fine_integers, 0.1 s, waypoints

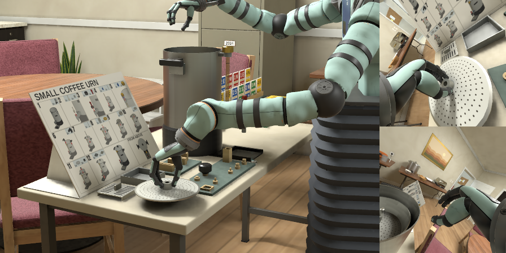R 618 -185 402, 23 50 -84, 73 48 48, 32, tips 13 17 105, 20 61 105, 6 61 105. L 557 419 50, 0 0 -100, -99 -11 0, 18, tips 13 -22 104, 20 -53 105, 5 -51 105. Base. Camera 311 1824 548, 13 -96 -24, -99 -13 0
61762,-18500,40161,-13275,-26867,-8928,3191,1260,1675,10454,1971,6110,10499,568,6143,10547,55691,41889,5039,-23412,20918,-41,1765,1264,-2183,10417,1981,-5270,10547,470,-5147,10539,0,0,0

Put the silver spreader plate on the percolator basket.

61709,-18531,40203,-13278,-26862,-8936,3188,1271,1651,10453,1969,6117,10502,566,6147,10543,55681,35529,12949,-23377,21000,-56,232,1365,-3435,10117,1881,-4569,10347,470,-4597,10339,-9,-10,9
